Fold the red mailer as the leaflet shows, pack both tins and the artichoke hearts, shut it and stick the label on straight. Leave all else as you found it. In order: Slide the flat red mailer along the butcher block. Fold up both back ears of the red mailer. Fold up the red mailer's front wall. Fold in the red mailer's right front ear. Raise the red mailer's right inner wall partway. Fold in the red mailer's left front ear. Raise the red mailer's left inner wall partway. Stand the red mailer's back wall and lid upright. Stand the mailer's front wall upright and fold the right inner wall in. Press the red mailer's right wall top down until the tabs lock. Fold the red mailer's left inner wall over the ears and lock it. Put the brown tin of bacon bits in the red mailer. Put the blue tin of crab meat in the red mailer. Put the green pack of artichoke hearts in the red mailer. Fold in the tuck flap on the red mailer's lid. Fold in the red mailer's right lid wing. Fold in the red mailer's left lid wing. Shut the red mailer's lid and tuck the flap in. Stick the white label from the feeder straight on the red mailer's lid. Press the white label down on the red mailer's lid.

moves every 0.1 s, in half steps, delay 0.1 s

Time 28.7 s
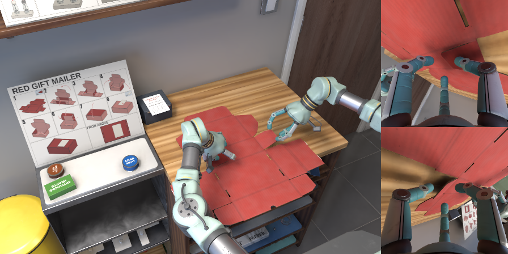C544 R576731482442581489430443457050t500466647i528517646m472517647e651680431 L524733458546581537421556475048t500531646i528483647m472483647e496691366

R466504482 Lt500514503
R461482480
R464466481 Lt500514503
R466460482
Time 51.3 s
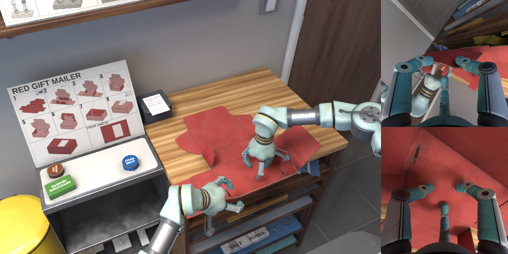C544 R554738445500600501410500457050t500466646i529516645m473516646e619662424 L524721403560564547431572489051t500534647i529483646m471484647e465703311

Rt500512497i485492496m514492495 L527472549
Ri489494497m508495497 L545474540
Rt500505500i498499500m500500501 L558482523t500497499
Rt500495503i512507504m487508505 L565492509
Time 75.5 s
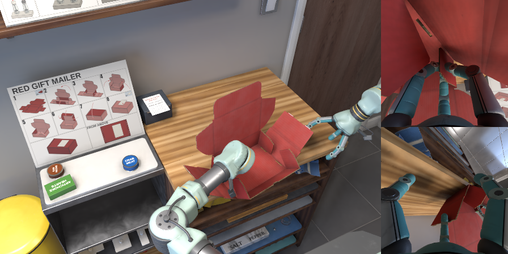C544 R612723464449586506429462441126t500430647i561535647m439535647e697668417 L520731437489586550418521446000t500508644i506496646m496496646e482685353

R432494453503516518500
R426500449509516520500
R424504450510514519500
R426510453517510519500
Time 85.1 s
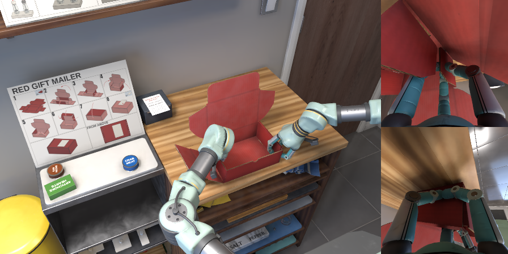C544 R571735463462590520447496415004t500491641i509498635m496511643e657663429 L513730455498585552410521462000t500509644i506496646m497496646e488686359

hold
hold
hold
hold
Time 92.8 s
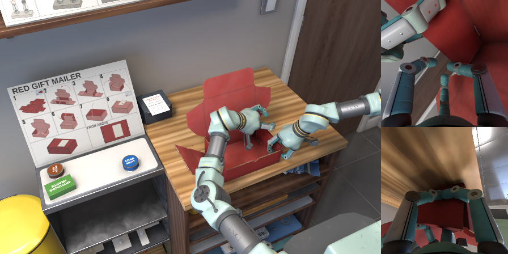C544 R571736464461589521446496416005t500491640i509498635m498513642e660661443 L563717483573548549446584499027t500513641i523487646m477487646e508703386

L505536496t500525509
L507534495t500530510
Lt500534511
Lt500538511
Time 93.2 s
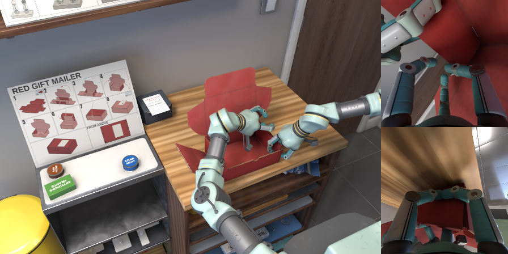C544 R571736464461589521446496416005t500491640i509498635m498513643e660661443 L563718483573547549446584500025t500509639i523487646m477487646e509704386

Lt500542511
Lt500545510
L505538496t500548510
L506544498t500550509
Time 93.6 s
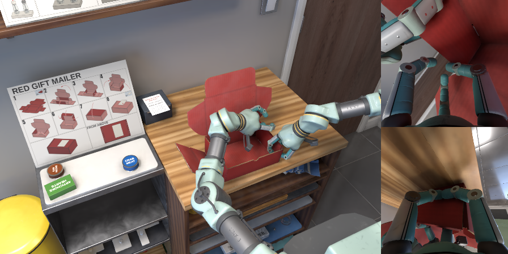C544 R571736464461589521446496416005t500491640i509498635m498513643e660661443 L563718483573547549446584500027t500512640i523487646m477487646e509703386

L506550498t500550508
L506556498t500550508
L506558498
hold
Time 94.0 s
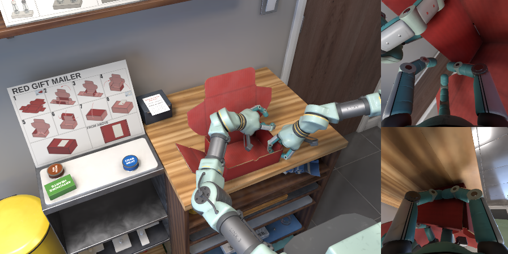C544 R571736464461589522446497416005t500491640i509497635m498513643e660662443 L563717483573547550446584501028t500513640i523487646m477487646e509703386

L506558498t500551509
hold
hold
L503528497496500500500t500556508i504498500m497498500
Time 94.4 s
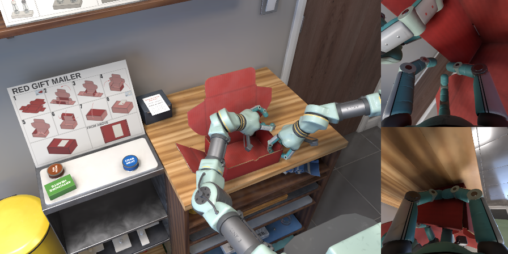C544 R571736464461589522446497416005t500491640i509497635m498513643e660662443 L563718483573547550446584501027t500513640i523487646m477487646e509704386

L499498494500500500500t500564504i511493500m489494500
L492472482t500568502i518490500m482490500
L479460470t500571495i522487500m478487500
R503522497 L445466447494496507500t500563491i518489500m482489500
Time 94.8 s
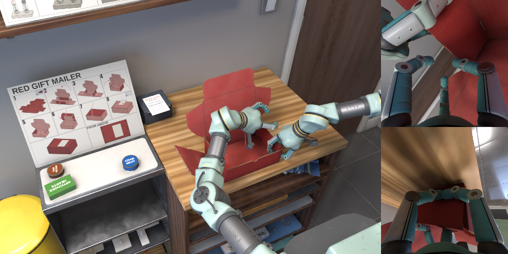C544 R571736464461589521446496416005t500491640i509498635m498513643e660662443 L565713482574546550446584503054t500532645i532482647m468482647e507702386

L424470428492494512500t500537494
L412460416493494518500t500483505
L407470409490494522500t500470508
L403480411490494524500t500475505
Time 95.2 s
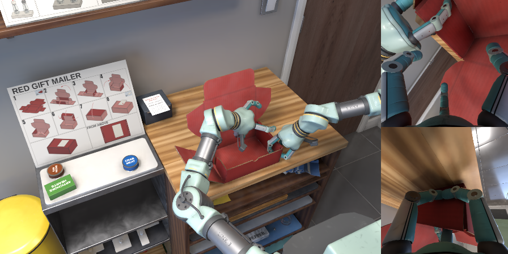C544 R571736464461590521446496416005t500491640i509498635m498513643e660661443 L553708471569552551441580498116t500584642i549471647m451471647e494699377

L402482411490494524500t500488501i501500500m499500500
L399482415490492524500
L397480416489494524500
L395480421490494522500
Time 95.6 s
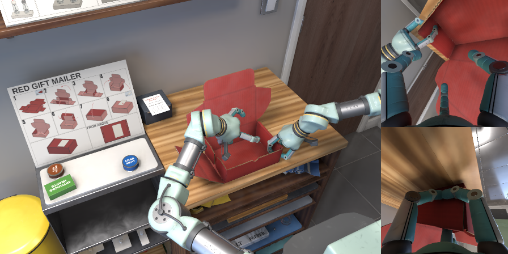C544 R571736464461590521446496416005t500491640i509498635m498513643e660661443 L536705456558564550430571491100t500559646i550471647m450471647e480692364

L393478426490494522500
L390476431492494521500
L389474432492494521500
L390478431491494519500
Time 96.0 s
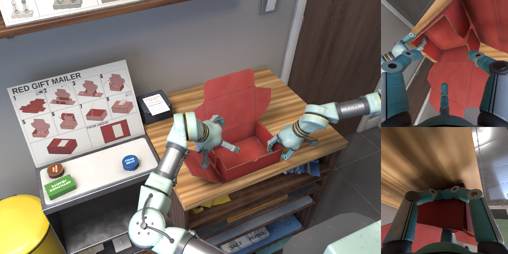C544 R571736464461590521446496416005t500491640i509498635m498513643e660661443 L517701443547574549422560484100t500558646i550471647m450471647e470684352

L393486432491494519500
L401502431491494519500
L409520430491494519500
L422540429493494518500
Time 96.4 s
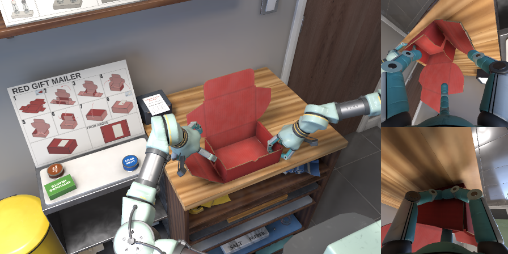C544 R571736464461590521446496416005t500491640i509498635m498513643e660661443 L498699431536581546416550478100t500558646i550471647m450471647e465678339

L432554431494494516500
L439564433494496516500
L445564437493496514500
L462544455
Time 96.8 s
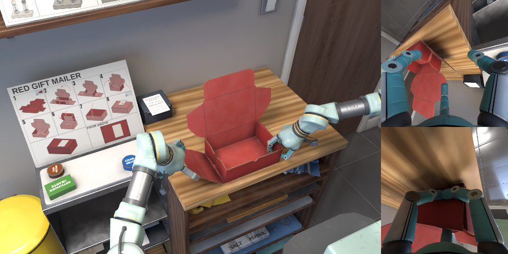C544 R571736464461590521446496416005t500491640i509498635m498513643e660661443 L485708418526586544413541473100t500558646i550471647m450471647e461679326

L482522477498498505500
hold
hold
hold
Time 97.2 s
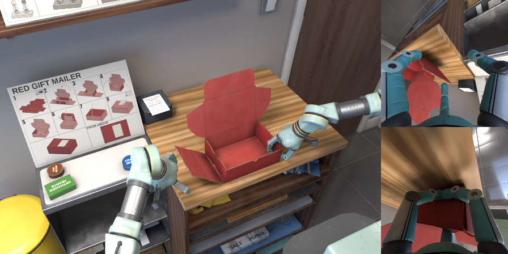C544 R571736464461590521446496416005t500491640i509498635m498513643e660661443 L479713412522588543411536471100t500558646i550471647m450471647e460681320

hold
hold
hold
L500496500
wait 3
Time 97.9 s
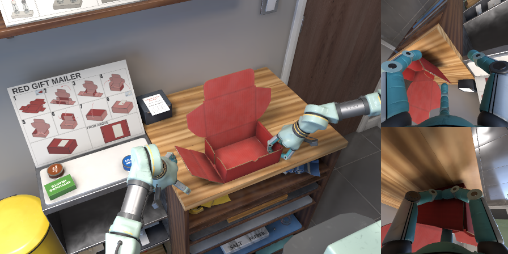C544 R571736464461590521446496416005t500491640i509498635m498513643e660661443 L479713412522588543411536471100t500558646i550471647m450471647e460681320

L507524501498500501500
L514548503498498501500
L527558508
L539542514499496498500
L547520519501494497500
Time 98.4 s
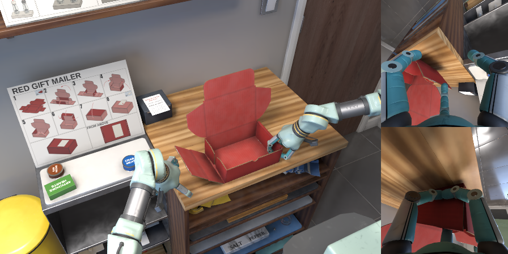C544 R571736464461590521446496416005t500491640i509498635m498513643e660661443 L481720413521588542411535470100t500558646i550471647m450471647e460683320

L553504523506492498500
L556492524509490496500
L560486524514490496500
L566486528517488493500
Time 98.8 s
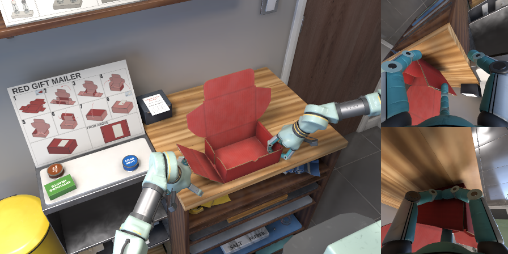C544 R571736464461590521446496416005t500491640i509498635m498513643e660661443 L490722417520587545413537468100t500558646i550471647m450471647e461686324

L574488531519488494500
L578494536520488496500
L579498538521490498500
L578502541519500503500m501499500
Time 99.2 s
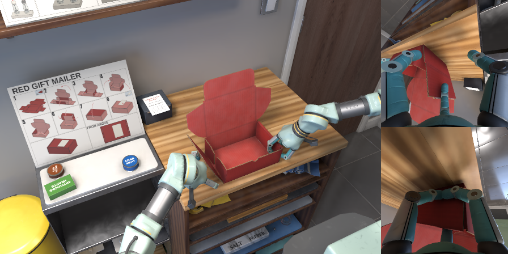C544 R571736464461590521446496416005t500491640i509498635m498513643e660661443 L502720422519581555417544465100t500558646i550471647m449471647e462689328

L571504539517510508500
L548504527
hold
L505500502501502502500
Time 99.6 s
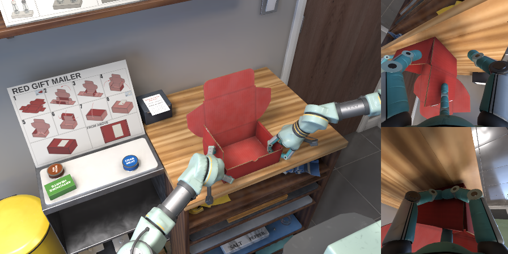C544 R571736464461590521446496416005t500491640i509498635m498513643e660661443 L514720429518576563415544472100t500559646i550471647m450471647e465693336

hold
hold
L526498520504500500500t500496500i496502500m504501500
L547498534508500499500t500488500i490506500m511506500
L558500539510502498500i490506500
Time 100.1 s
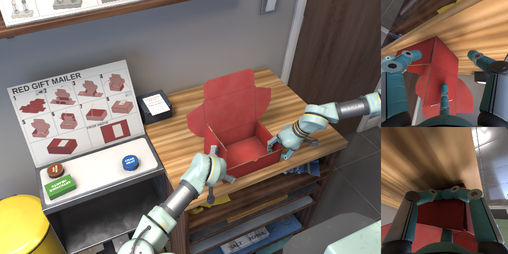C544 R571736464461590521446496416005t500491640i509498635m498513643e660661443 L515721430518575563414544473098t500558646i550471647m451472647e465693337

L547504528507500497500t500492500i490506500m511505500
L537508517502500495500t500493500i490506500m512503500
L534512514499500494500t500489500i491505500m507499500e513508525
L529514512494504496500i495502500m506499500
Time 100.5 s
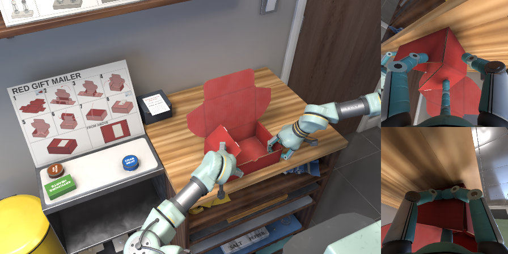C544 R571736464461590521446496416005t500491640i509498635m498513643e660661443 L523721436519572567415547475072t500546647i537479647m460482646e468696344

L523514514489506500500t500495500i501499500m506499500
L514514512482514510500t500498500m502498500
L507518512477524518500t500493499i491504498m508502499
L498524512477548523500m507502499
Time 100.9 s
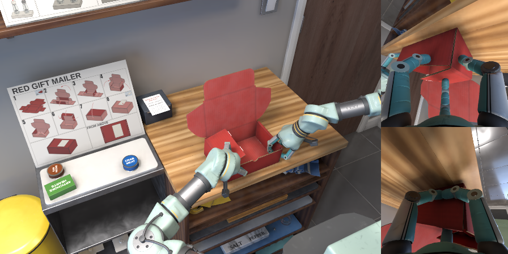C544 R571736464461590521446496416005t500491640i509497635m498513643e660661443 L527723437521575563415546474063t500539647i535480647m464482646e470695349

L489528509478570525500
L483530507482584523500i496504499m505502499
L484530503483588527500t500495499i499503500m504502499
L488532498484584535500t500497499i497503499m506501499
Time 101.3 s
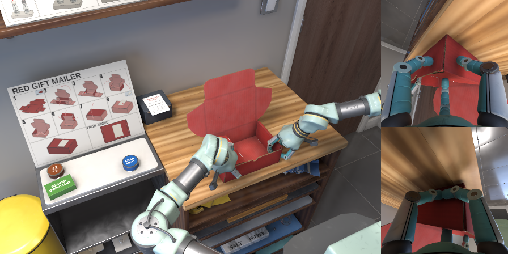C544 R571736464461590521446496416005t500491640i509498635m498513643e660662443 L525726438528585545405530501055t500535646i529482646m466483645e472688354

L493536494485580546500m508501500
L495538489491576550500
L495538487497570549500
L492526492506558541500t500498500m505502500
